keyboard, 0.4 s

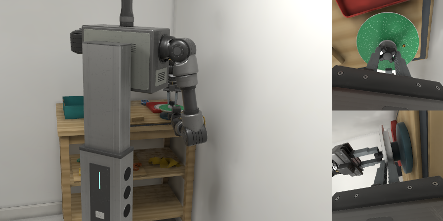R 67 585 2072, -11 0 99, 0 100 0, 6. L 57 548 2151, 0 100 0, 99 0 -15, 32. Base. Camera 651, 1 27 96, 100 -4 0

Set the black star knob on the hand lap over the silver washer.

R> x6 L> e45 x32
